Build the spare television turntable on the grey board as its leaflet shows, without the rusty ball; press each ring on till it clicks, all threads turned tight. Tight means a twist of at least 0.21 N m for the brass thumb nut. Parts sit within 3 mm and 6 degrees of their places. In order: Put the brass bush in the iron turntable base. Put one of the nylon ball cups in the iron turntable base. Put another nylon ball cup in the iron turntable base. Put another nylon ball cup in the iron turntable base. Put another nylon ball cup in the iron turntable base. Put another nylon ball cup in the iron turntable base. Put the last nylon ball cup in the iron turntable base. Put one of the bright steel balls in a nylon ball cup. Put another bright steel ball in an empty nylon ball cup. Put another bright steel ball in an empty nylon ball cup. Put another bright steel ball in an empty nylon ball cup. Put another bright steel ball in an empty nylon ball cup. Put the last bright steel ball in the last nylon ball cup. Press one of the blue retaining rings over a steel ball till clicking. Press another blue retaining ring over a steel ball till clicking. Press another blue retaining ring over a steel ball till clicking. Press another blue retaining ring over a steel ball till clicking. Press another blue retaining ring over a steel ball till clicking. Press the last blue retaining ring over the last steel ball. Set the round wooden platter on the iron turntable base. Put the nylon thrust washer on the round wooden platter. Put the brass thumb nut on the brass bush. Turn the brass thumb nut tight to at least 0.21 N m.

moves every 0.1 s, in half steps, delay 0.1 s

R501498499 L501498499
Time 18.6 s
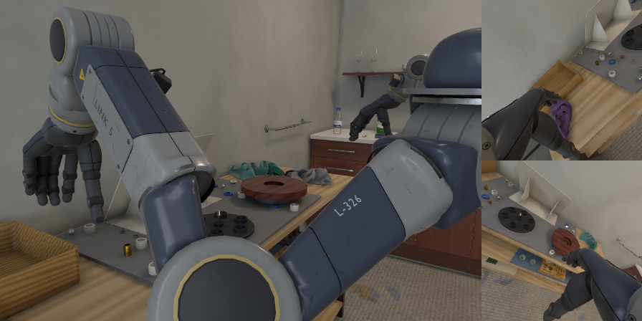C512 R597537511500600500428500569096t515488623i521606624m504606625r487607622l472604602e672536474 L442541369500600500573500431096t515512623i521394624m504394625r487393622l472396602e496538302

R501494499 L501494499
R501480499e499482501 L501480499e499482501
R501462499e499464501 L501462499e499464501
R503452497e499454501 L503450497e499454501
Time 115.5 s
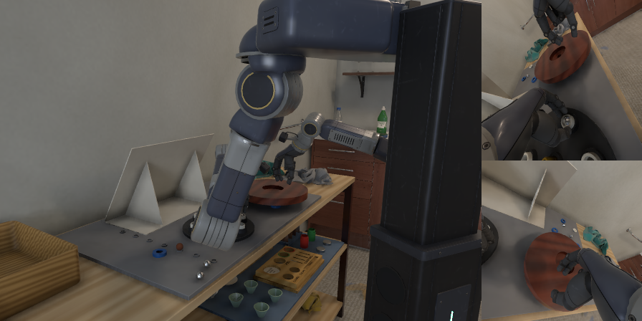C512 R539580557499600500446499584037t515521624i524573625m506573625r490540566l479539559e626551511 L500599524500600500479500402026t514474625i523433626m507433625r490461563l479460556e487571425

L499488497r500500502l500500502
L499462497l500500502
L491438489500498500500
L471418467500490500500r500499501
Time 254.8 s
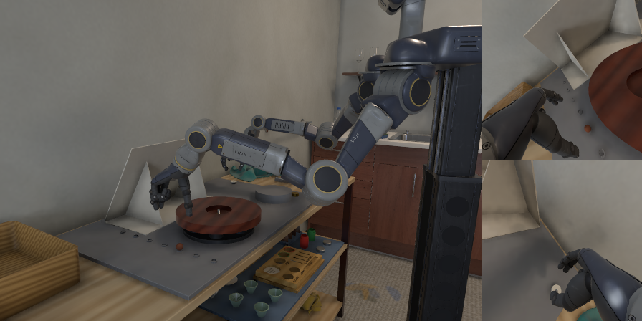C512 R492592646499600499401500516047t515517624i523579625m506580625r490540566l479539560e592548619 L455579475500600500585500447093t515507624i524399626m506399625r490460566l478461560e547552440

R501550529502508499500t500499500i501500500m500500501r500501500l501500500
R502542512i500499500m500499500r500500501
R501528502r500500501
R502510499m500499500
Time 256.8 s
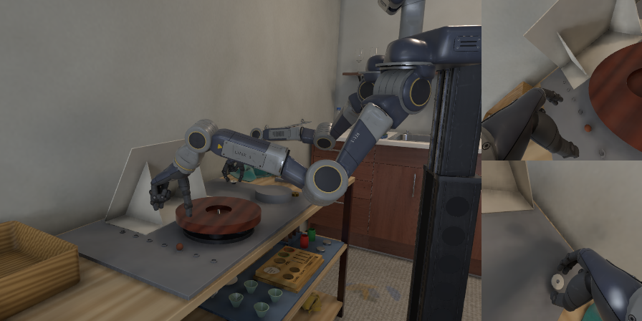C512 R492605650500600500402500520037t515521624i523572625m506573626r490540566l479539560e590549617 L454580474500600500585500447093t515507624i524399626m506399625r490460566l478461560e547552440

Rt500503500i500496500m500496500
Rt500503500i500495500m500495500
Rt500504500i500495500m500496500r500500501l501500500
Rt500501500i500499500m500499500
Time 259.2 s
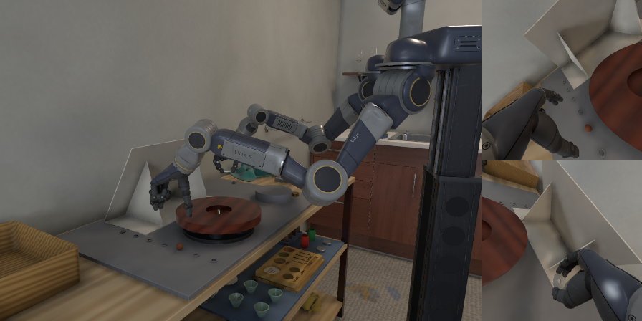C512 R487576570500600500400500500026t515525624i523566625m506567625r490541559l478541553e578551605 L454580474500600500585500447093t515507624i524399626m506399625r490460566l478461560e546552440

R492498372500490500500e447486446
R492500372499492503500e449484441
R493502376499492503500e452480438
R496506385500492500500
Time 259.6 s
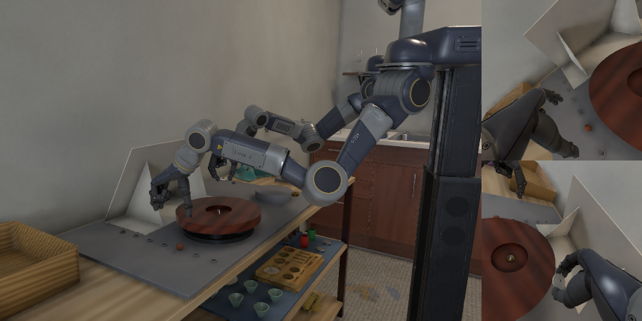C512 R484576538500600500400500492026t515525624i523566625m506567625r490541559l478541553e565547591 L454580474500600500585500447093t515507624i524399626m506399625r490460566l478461560e546552440

R496512398500492500500
R497520419498494501500
R499526444498496501500
R500528468499496503500
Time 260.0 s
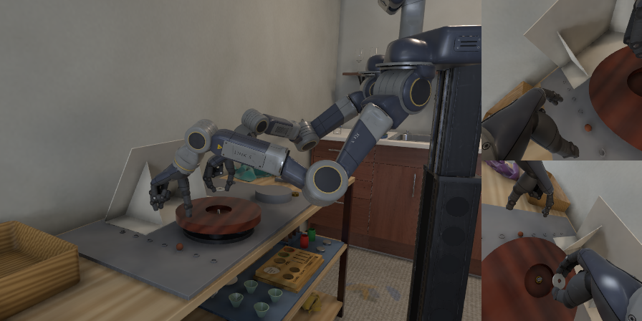C512 R483580518501600500401501487026t515525624i523566625m506567625r490541559l478541553e560545579 L454580474500600500585500447093t515507624i524399626m506399625r490460566l478461560e547552440

R503524484
R503514497
hold
R503500501
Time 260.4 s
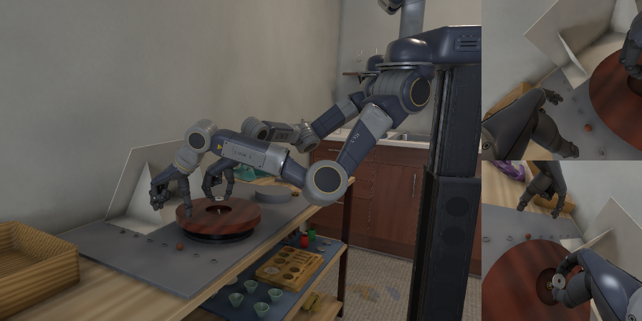C512 R483584514500600500401500485026t515525624i523566625m506567625r490541559l478541553e560546578 L454580474500600500585500447093t515507624i524399626m506399625r490460566l478461560e547552440

hold
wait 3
R503498503
R504498505
hold
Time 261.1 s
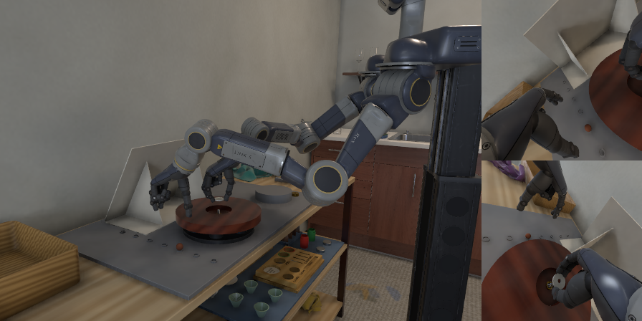C512 R483584514500600500401500485026t515525624i523566625m506567625r490541559l478541553e560546578 L454580474500600500585500447093t515507624i524399626m506399625r490460566l478461560e547552440

hold
hold
R503510503
R501522504
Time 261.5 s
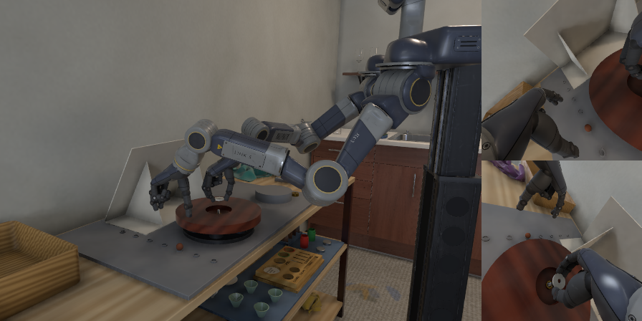C512 R483585515500600500401500485026t515525624i523566625m506567625r490541559l478541553e561547578 L454580474500600500585500447093t515507624i524399626m506399625r490460566l478461560e547552440

R502526506
R503522503
R503516503e498498501
R503510501
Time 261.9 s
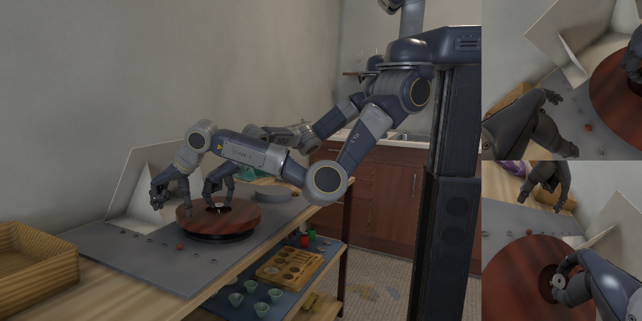C512 R483590515500600500401500485026t515525624i523566625m506567625r490541559l478541553e562548578 L454580474500600500585500447093t515507624i524399626m506399625r490460566l478461560e547552440

R503504501
R503504501
hold
hold
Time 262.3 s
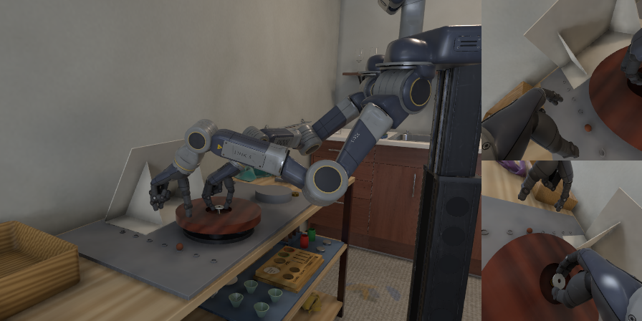C512 R483591515500600500401500485026t515525624i523566625m506567625r490541559l478541553e562548578 L454580474500600500585500447093t515507624i524399626m506399625r490460566l478461560e547552440

hold
R503500501
R502500499
R503502497
hold
R503502501
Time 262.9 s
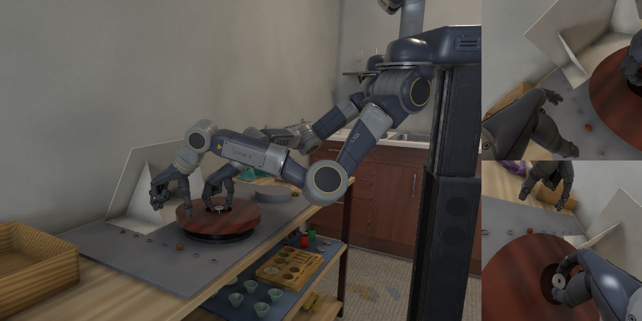C512 R483592515500600500401500485026t515525624i523566625m506567625r490541559l478541553e562548578 L454580474500600500585500447093t515507624i524399626m506399625r490460566l478461560e547552440

R503502501
R503502501
hold
R503502501
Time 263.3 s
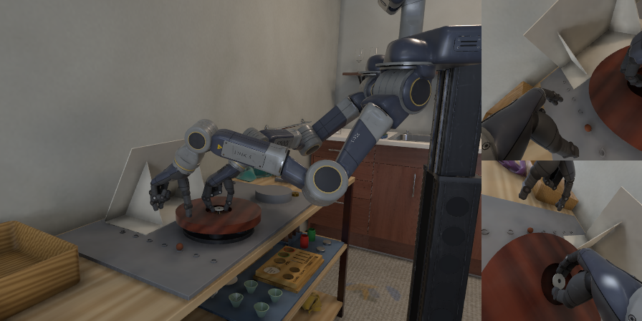C512 R483593515500600500401500485026t515525624i523566625m506567625r490541559l478541553e562548578 L454580474500600500585500447093t515507624i524399626m506399625r490460566l478461560e547552440

hold
R503502501
R503502501
R503504501
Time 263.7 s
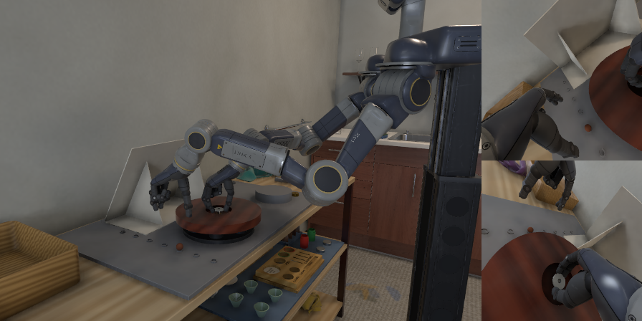C512 R483593515500600500401500485026t515525624i523566625m506567625r490541559l478541553e562548577 L454580474500600500585500447093t515507624i524399626m506399625r490460566l478461560e547552440

R503504501
hold
hold
hold
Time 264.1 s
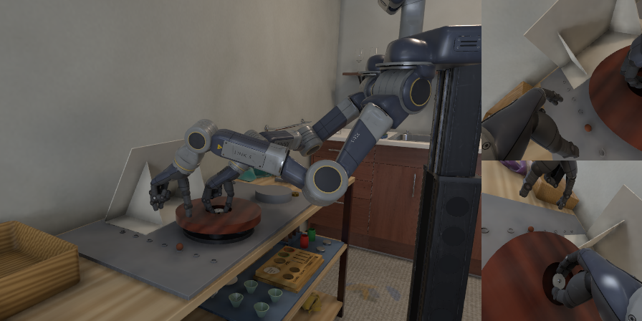C512 R483594515500600500401500485026t515526624i523566625m506567625r490541559l478541553e562548577 L454580474500600500585500447093t515507624i524399626m506399625r490460566l478461560e547552440

Rt500503499i500499500m500498499
Rt500499500i500499500m500499500
Rt500498500i500502500m500502500
Rt500497500i500503500m500503500
Rt500497500i500504500m500504500
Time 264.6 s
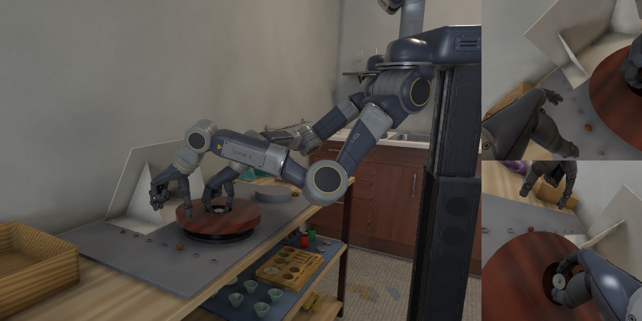C512 R483594515500600500401500485030t515523624i523568625m506569626r490541559l478541553e562548577 L454580474500600500585500447093t515507624i524399626m506399625r490460566l478461560e547552440

Rt500498500m500504500r500500501l500500501
hold
R503498501m500503500
Rm500503500
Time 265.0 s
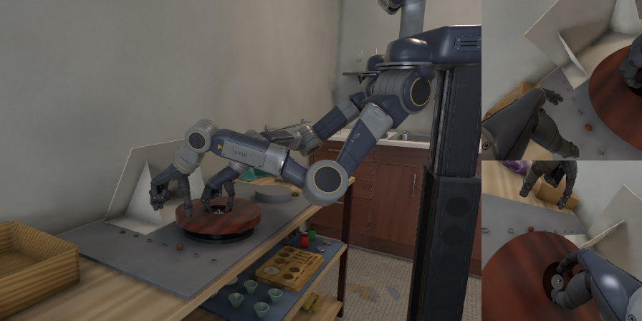C512 R483594515500600500401500485035t515521624i523571625m506571625r490541560l478541554e562548577 L454580474500600500585500447093t515507624i524399626m506399625r490460566l478461560e547552440

R503496501
R506486506500502500500
R511468513500506500500
R530464534500518500500i500501500r500500502l501499502
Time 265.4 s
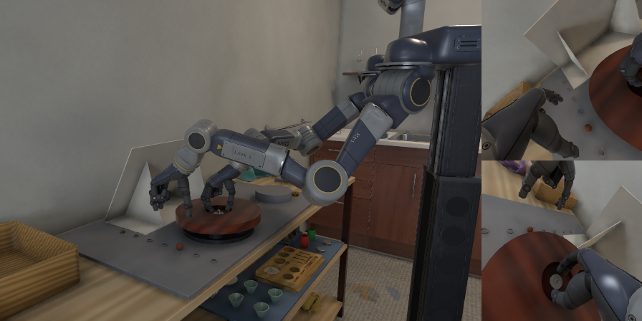C512 R484591516500600500401500487036t515521624i523571625m507574625r490541560l478541554e562548578 L454580474500600500585500447093t515507624i524399626m506399625r490460566l478461560e547552440

R558476569500534500500t500499500i500502500m500499500l501498503
R579490594500544500500i500502500m499500500r500500502l501499504e554542550
R585496601499550498500m499500500r500500502l500499502
R585500601501550497500t500499500i500502500m500501500r500500502l500500502
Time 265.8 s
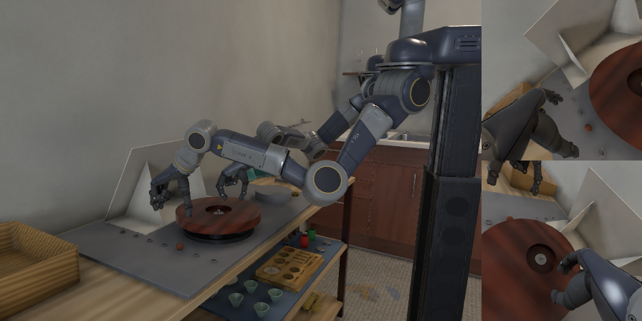C512 R496587531499600500401499513038t515521624i523573625m506573625r490541563l479539558e570554586 L454580474500600500585500447093t515507624i524399626m506399625r490460566l478461560e547552440

R585500601501550497500t500499500r500500502
R583500601501550497500t500498500e576540520
R585502601501550497500m500501500r500499501e578536513
R585502601501550497500i500501500r500499501e583534502
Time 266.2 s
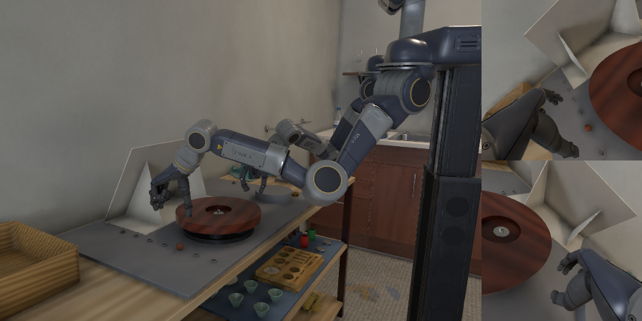C512 R516587555499600499415500553041t515519624i523574625m506575625r490541565l478539559e592567592 L454580474500600500585500447093t515507624i524399626m506399625r490460566l478461560e546552440

R585502601501550497500m500501500e585532491
R585502601501550497500t500499500i500501500m500501500r500500501e588530480
R585502601501550497500e589526463
R585502599501550497500t500498500i500501500m500501500e586524442
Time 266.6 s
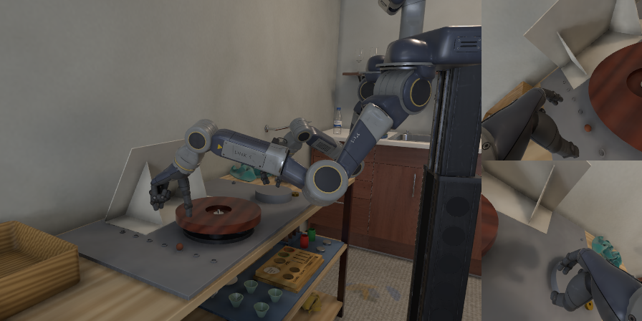C512 R534587577500600499440501580043t515518624i523576625m506576625r490540566l478539559e612573587 L454580474500600500585500447093t515507624i524399626m506399625r490460566l478461560e546552440

R585504599502550499500e580520411
R578510590502546499500i500501500m500501500
R568518579502540499500e538500353 L502498499
R560528567501534497500e518488381
